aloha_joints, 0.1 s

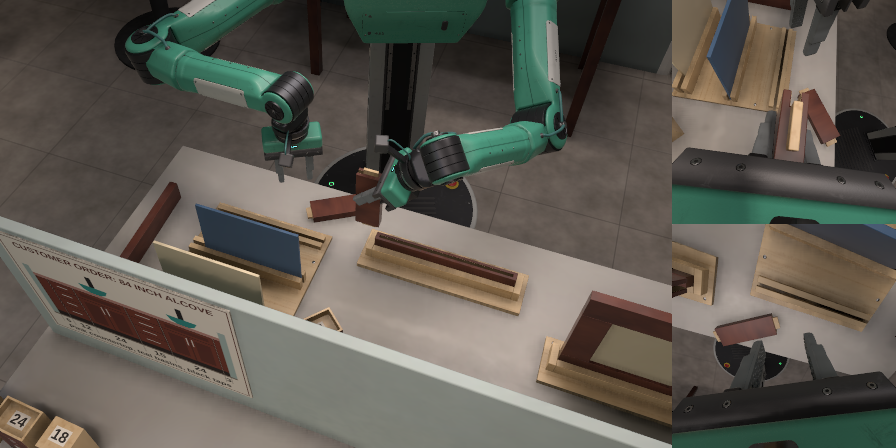R joints 75 50 -69 109 -94 103 48, 545 -258 191, -4 0 -100, 15 -99 0, 46. L joints 59 2 -43 76 -99 93 -52, 609 -122 204, -24 -65 -72, -94 35 0, 19. Torso joints 651. Base. Camera 1449 -151 1177, -62 -2 -79, -1 100 -1
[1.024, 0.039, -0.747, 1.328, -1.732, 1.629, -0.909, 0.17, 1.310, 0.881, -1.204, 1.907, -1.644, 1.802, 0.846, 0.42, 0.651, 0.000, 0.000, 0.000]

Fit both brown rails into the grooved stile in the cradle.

[1.023, 0.114, -0.710, 1.335, -1.690, 1.673, -0.960, 0.00, 1.353, 0.847, -1.290, 1.892, -1.602, 1.801, 0.728, 0.73, 0.650, 0.000, 0.000, 0.000]
